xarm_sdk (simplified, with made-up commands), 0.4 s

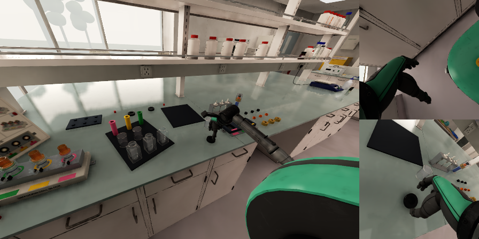R 472 -519 907, 0 1 -100, 81 -58 0, 64, tips 15 7 124, 24 86 126, 7 86 125, -10 40 66, -22 39 59. L 131 312 419, -13 16 -98, -99 7 14, 96, tips 15 12 123, 21 -106 124, 4 -106 125, -13 -107 122, -28 -104 102. Base. Head -32 28. Camera 122 -48 1343, 70 -47 -54, -53 -85 5
right.set_servo_cartesian([472.3, -519.5, 906.8, -179.9, -0.4, 54.4])
right.set_gripper_position(567)
right.move_thumb(15.2, 7.0, 124.3)
right.move_index(23.6, 85.8, 125.9)
right.move_middle(6.7, 86.4, 125.4)
right.move_ring(-9.8, 40.3, 66.1)
right.move_little(-21.5, 39.3, 59.3)
left.set_servo_cartesian([131.0, 312.5, 418.7, 171.7, 8.7, -95.1])
left.set_gripper_position(850)
left.move_thumb(15.0, 12.0, 123.1)
left.move_index(21.1, -105.7, 124.2)
left.move_middle(4.0, -106.2, 125.3)
left.move_ring(-12.5, -106.9, 121.5)
left.move_little(-28.1, -104.4, 102.2)
base.move(0.0, 0.0, 0.0)
head.move(-32.0, 28.1)

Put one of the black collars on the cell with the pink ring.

right.set_servo_cartesian([472.0, -520.2, 893.9, -179.9, -0.3, 54.4])
right.set_gripper_position(565)
right.move_thumb(15.5, 7.3, 124.3)
right.move_index(23.6, 86.0, 125.9)
right.move_middle(6.7, 86.6, 125.5)
right.move_ring(-9.9, 39.7, 65.8)
right.move_little(-21.4, 39.3, 59.3)
left.set_servo_cartesian([131.1, 312.3, 418.7, 171.7, 8.7, -95.1])
base.move(-0.1, 0.0, 0.0)
